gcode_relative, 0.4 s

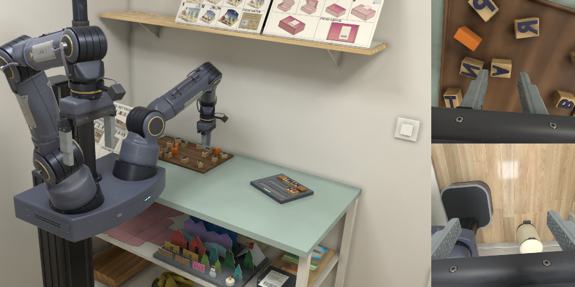R 387 -401 501, 0 0 -100, 0 -100 0, 110. L -2 737 65, 0 0 -100, 12 -99 0, 38. Base. Camera 1079 -1089 892, -46 81 -36, 86 51 5

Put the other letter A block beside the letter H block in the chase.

T2 G91 G1 X-0.2 Y0.3 Z-7.3
